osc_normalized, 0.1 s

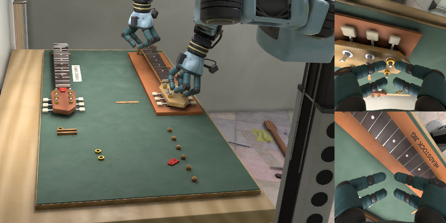R 474 -266 102, 0 0 -100, -78 63 0, 13, tips 19 -15 109, 19 15 109, -19 14 109, -19 -14 109. L 379 54 58, 35 12 -93, -31 95 1, 13, tips 19 14 109, 19 -15 109, -19 -14 109, -19 14 109. Base. Camera 580 1346 574, -12 -91 -40, -99 10 7

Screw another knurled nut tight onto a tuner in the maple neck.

[0.000, 0.000, 0.000, 0.000, 0.000, 0.000, 0.77, 0.000, 0.000, 0.000, 0.000, 0.000, 0.000, 0.000, 0.000, 0.000, 0.000, 0.000, 0.000, -0.002, 0.008, 0.001, -0.006, 0.000, 0.097, 0.76, 0.000, 0.000, 0.000, 0.000, 0.000, 0.000, 0.000, 0.000, 0.000, 0.000, 0.000, 0.000, 0.000, 0.000, 0.000]
